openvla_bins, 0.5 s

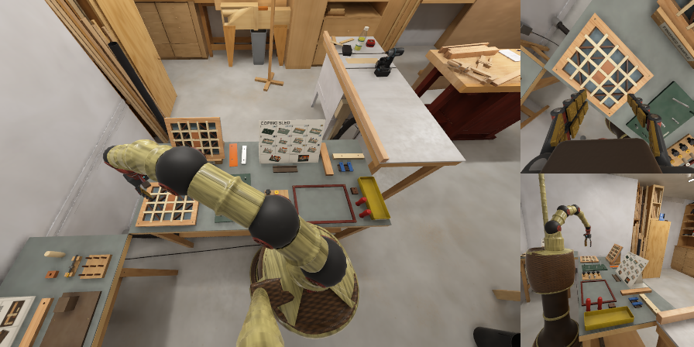R -512 76 863, -1 49 87, 68 -63 37, 83. Base. Camera 1890, 1 -50 -87

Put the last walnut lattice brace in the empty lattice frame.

127 128 127 128 128 128 254 128 128 128
